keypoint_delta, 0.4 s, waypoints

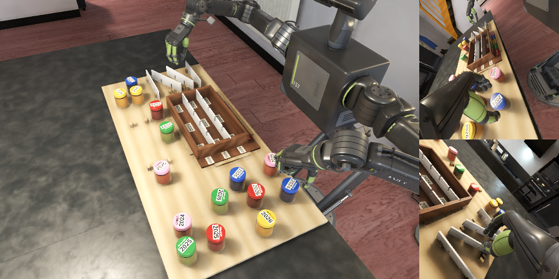R -125 644 1114, -7 100 -6, -70 -10 -71, 13, tips 15 33 124, 24 61 126, 6 61 126, -10 40 66, -21 39 60. L 229 643 514, 0 100 -1, 63 0 -77, 60, tips 15 -9 124, 23 -84 126, 6 -84 126, -10 -40 66, -21 -39 59. Base. Camera 759, 0 70 71, 100 0 0

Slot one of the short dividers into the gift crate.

R499501500503500504496499497t500501500i500500500m500500500r500500500l500500500 L498501500497499504503499497t500500500i500500500m500500500r500499500l500500500 B500500500
